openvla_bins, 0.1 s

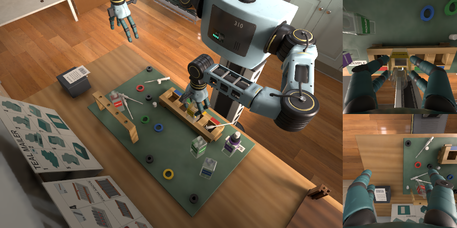R -214 -376 963, 0 56 83, 70 59 -40, 112, tips 19 -66 131, 19 66 131, -19 66 131, -19 -66 131. L 96 -29 883, -1 57 82, -68 -60 41, 40, tips 19 27 130, 19 -29 131, -19 -28 131, -19 28 131. Base. Camera 1659, 1 -56 -83

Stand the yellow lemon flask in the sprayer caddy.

128 128 128 128 128 128 255 128 128 128 128 128 128 128 128 128 128 128 128 129 127 129 128 128 128 57 128 128 128 128 128 128 128 128 128 128 128 128 128 128 128
